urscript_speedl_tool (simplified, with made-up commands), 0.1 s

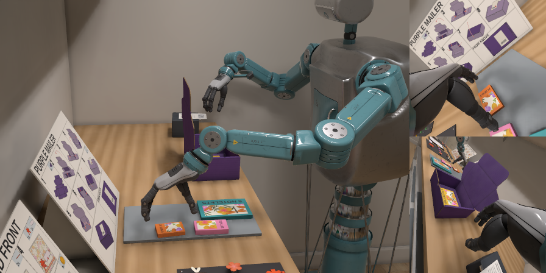R 47 484 1764, -14 98 -16, -62 -21 -75, 46, tips 15 16 124, 21 77 126, 4 77 125. L -79 565 1063, -2 100 0, 97 2 25, 96, tips 15 17 121, 21 -102 125, 4 -103 125. Base. Camera 627, 1 32 95, 100 -2 0

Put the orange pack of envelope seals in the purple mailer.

right: speedl(in_tool([0.000, 0.000, 0.000, 0.00, 0.00, 0.00]), a=5)
right: rq_move(133)
right: set_thumb([0.000, 0.000, 0.000])
right: set_index([0.000, 0.000, 0.000])
right: set_middle([0.000, 0.000, 0.000])
left: speedl(in_tool([0.000, -0.009, 0.031, 0.00, 0.00, 0.00]), a=5)
left: rq_move(24)
left: set_thumb([0.000, -0.057, 0.014])
left: set_index([0.000, 0.012, 0.003])
left: set_middle([0.000, -0.009, 0.007])
set_base([0.000, 0.000, 0.00])
